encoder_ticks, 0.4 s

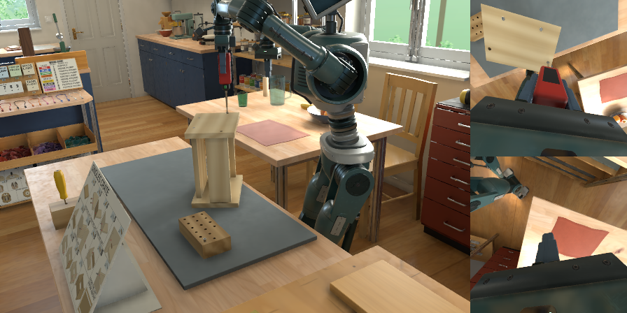R joints 82 114 -63 132 -74 102 -42, 219 -436 351, 0 0 -100, 88 -47 0, 0. L joints 128 9 -101 86 -53 89 70, 401 -25 459, 3 0 -100, -6 -100 0, 42. Torso joints 471. Base. Camera 328 1536 737, 3 -93 -37, -100 -1 -5
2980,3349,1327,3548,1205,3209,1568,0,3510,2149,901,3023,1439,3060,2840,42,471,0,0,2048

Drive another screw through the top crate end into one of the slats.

2978,3343,1328,3544,1205,3211,1570,0,3492,2149,891,3040,1423,3040,2824,32,470,0,0,2048
